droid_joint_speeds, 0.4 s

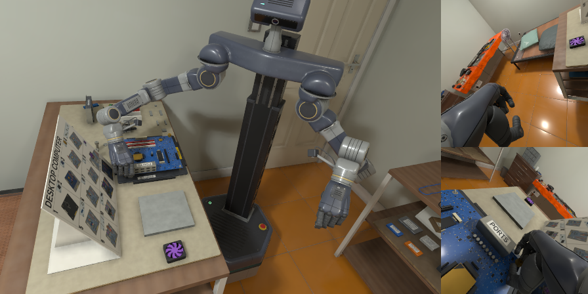R joints 80 62 -85 80 95 -73 -68, 450 -360 33, 0 0 -100, 50 87 0, 10, tips 16 29 107, 18 64 108, 7 44 75, -10 41 66, -22 40 59. L joints 82 55 -62 116 55 -91 13, 433 347 183, 0 0 -100, -100 1 0, 10, tips 18 -29 107, 17 -64 108, 6 -44 74, -10 -40 66, -22 -39 59. Torso joints 542. Base. Camera 1072 226 797, -77 -27 -58, -42 90 14

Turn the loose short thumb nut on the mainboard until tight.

[-0.12, 0.04, 0.11, -0.29, 0.07, -0.08, -0.18, 0.91, -0.004, -0.001, 0.000, 0.000, 0.000, 0.000, 0.000, 0.000, 0.000, 0.000, 0.000, 0.000, 0.000, 0.000, 0.000, -0.02, 0.01, 0.00, -0.01, -0.01, 0.00, 0.01, 0.90, 0.000, 0.000, 0.000, 0.000, 0.000, 0.000, 0.000, 0.000, 0.000, 0.000, 0.000, 0.000, 0.000, 0.000, 0.000, 0.000, -0.001, 0.001, 0.003]
